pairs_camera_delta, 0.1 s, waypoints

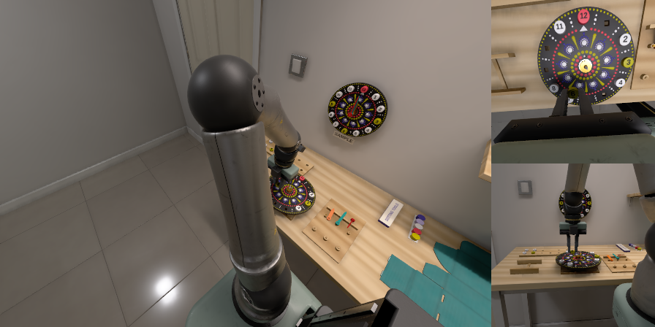R 134 81 724, 0 69 72, 67 54 -51, 19. Base. Camera 672, 0 -70 -72

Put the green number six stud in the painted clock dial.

position x=-12 y=+51 z=-22 rotation rx=-0.3 ry=+0.0 rz=+0.0 grip=-19 | base forward=+0 left=+0 turn_left=+0.0
